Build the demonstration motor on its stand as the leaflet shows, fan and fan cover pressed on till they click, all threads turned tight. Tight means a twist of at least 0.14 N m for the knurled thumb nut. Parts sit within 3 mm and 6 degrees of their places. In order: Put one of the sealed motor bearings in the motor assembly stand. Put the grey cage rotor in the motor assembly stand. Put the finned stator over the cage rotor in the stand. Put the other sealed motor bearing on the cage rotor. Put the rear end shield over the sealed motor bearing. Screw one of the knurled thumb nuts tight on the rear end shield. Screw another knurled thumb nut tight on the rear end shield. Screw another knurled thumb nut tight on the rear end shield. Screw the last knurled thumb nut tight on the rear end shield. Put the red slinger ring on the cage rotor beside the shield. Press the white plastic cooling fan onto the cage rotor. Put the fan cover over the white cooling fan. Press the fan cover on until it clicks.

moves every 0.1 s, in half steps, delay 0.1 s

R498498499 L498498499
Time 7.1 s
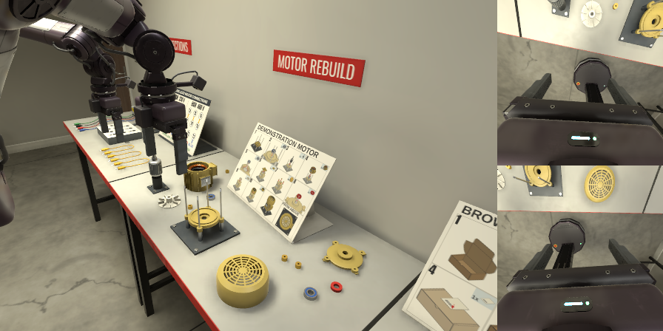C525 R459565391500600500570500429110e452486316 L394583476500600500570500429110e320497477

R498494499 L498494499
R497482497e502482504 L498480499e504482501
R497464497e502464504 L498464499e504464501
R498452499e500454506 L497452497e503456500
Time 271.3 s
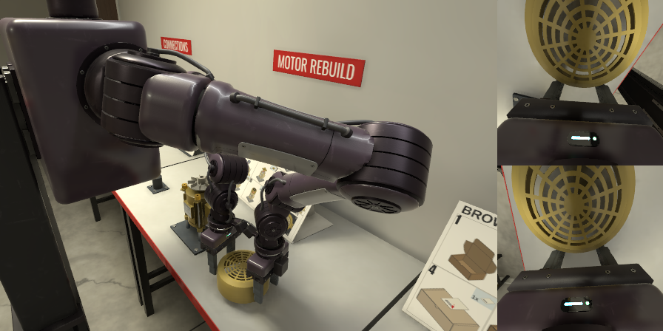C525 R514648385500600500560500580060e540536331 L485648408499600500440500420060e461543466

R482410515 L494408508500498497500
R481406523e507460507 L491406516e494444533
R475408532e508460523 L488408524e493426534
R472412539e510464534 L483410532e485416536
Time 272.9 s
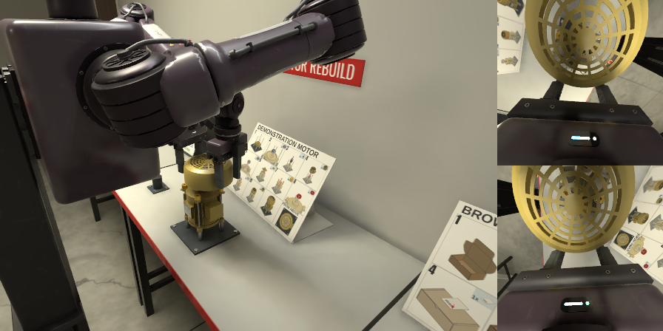C525 R487597433501600499559500581060e531500378 L458597454500600500442500419060e416500503

R462506557 L471506548500498500500e430508512
R476516534 L483516525
R490510515 L498512506
R496502502
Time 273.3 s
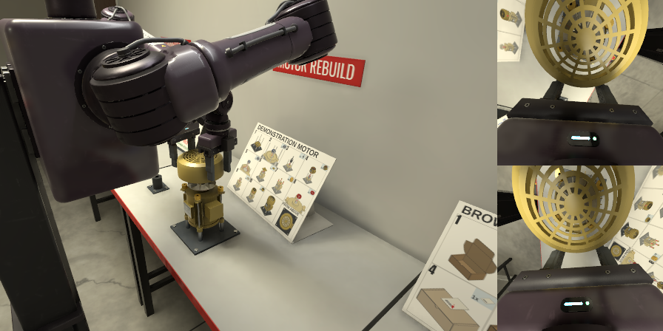C525 R481599443501600499558500581060e525501390 L451599465500600500442500418060e399502506

hold
hold
hold
L501496496
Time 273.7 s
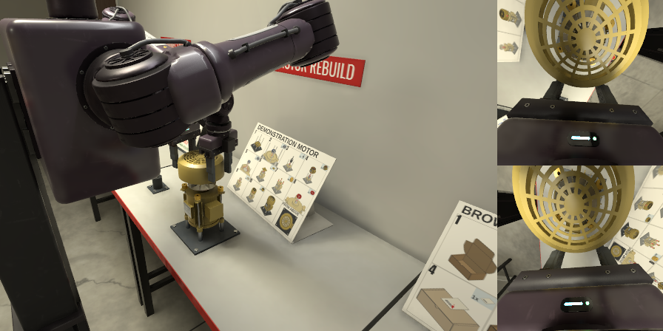C525 R481599443501600500558500581060e524502391 L452600465500600500442500418060e399502506

R494498501 L502498494
R494508498 L505508493
R493518495 L506518492
R495526497 L506526492
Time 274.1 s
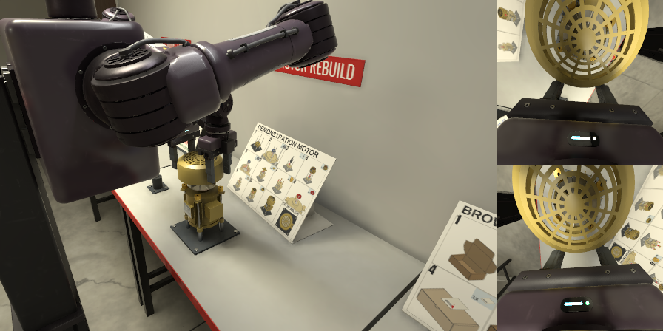C525 R481601443501600500559500581060e524503391 L451601465500600500442500418060e399503506

R494530498 L505530493
R493532500e495514511 L503532495
R493532500 L503532495
R493528500 L505528493
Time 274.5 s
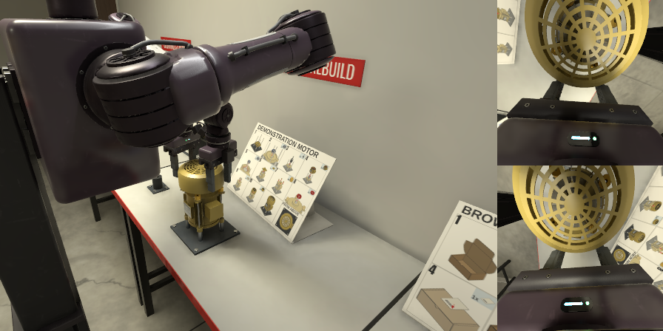C525 R481608443501600500559500581060e524506392 L452608465499600500442500419060e402506507

R496524499 L505524493
R496518499 L505518493
R493512500 L505512493
R494506501
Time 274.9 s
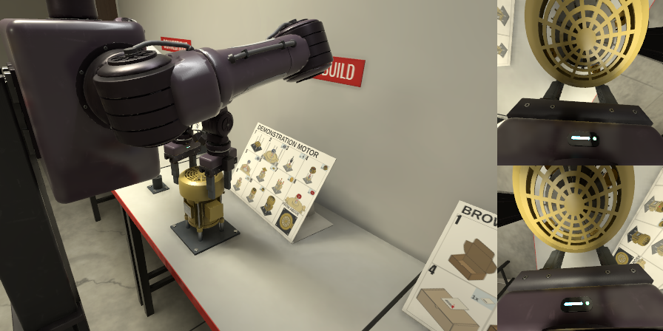C525 R481614443501600500559500581060e524509394 L452614464500600500442500419060e404510508

R493500500 L503500495
hold
hold
R503500492 L492498501
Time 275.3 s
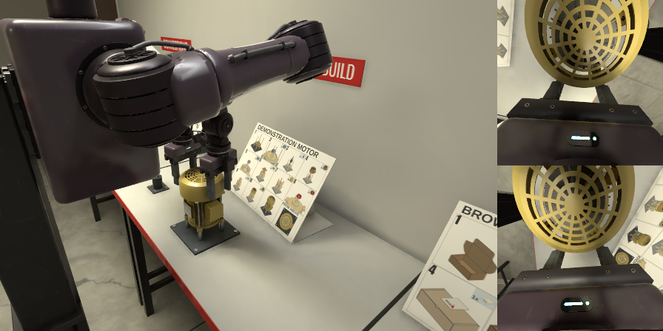C525 R481614443501600500559500581060e524510394 L452614464500600500442500419060e404510508

R513500485 L481498509
R515498486 L484500506
hold
L500498497500500500500
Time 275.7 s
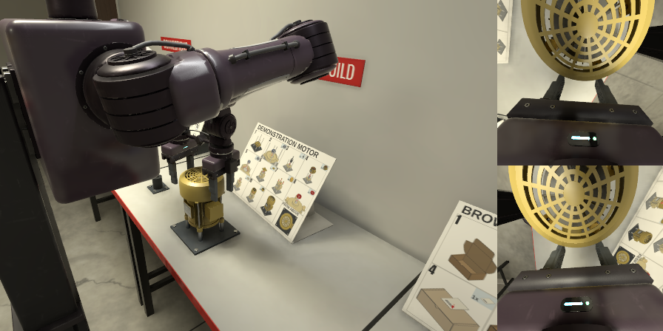C525 R483614441500600500559500581060e526510391 L449614466500600500442500418059e400511508

hold
hold
hold
hold
R499498494 L501498496
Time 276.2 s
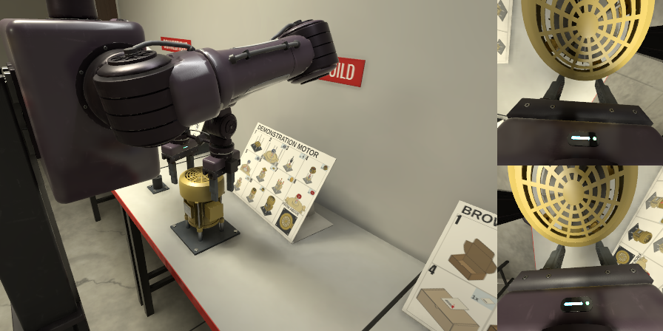C525 R483614441500600500559500581060e526510391 L449614466500600500442500418059e400511508

L502498494
L502498494
hold
R500500497
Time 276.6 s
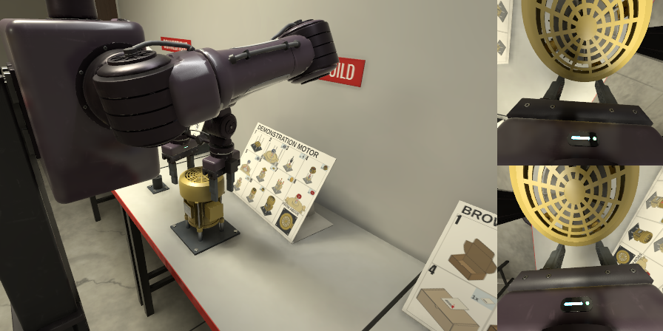C525 R483614441500600500559500581060e526510391 L450614466500600500442500418059e400511508

hold
R501488496 L500486497
R504462491 L500458497
R516440474500500500540 L500424497
R537430448500500500540e532454434 L501394496
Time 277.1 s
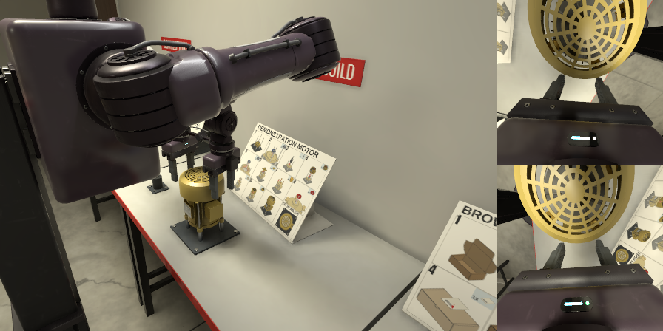C525 R484610440500600500559500581060e527508390 L450610466500600500442500418059e399509508

R557434423500500500540e538452407 L503376495500500500530
R569446409500500500540e539462388 L505370496e466424476
R573460403500500500540e535476378 L508368499e467402460
R575470401500500500529e525486374 L513372502e476418458
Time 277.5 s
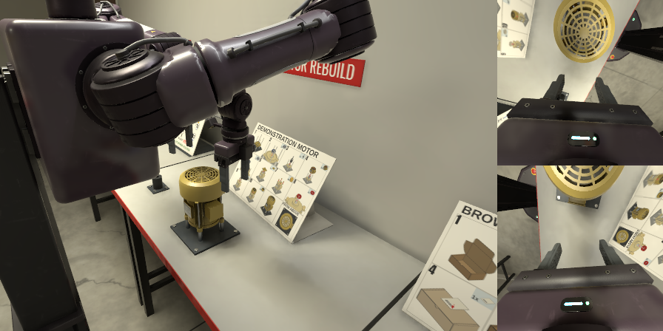C525 R495597426500600501559499581081e535498370 L450584466501600500442500418059e390496504

R577478400e514498368 L520390507
R576484402e503504367 L531428512
R575496404497500500500 L542480513
R573512407 L551538511
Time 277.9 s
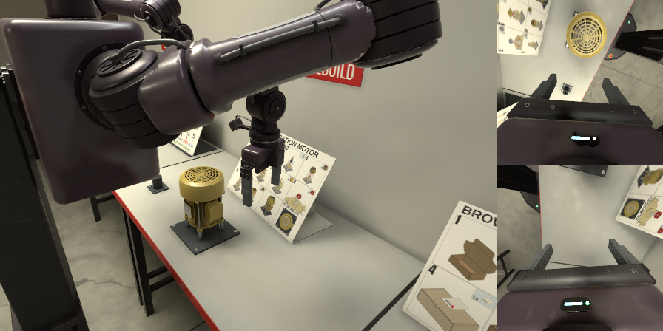C525 R512591404500600501558499581110e538496339 L455562467501600500442500418089e387483498

R559528424 L550582498
R536540452 L538606473
R516536477 L525612451e591528506
R502518494 L508608437501500498500e593530500
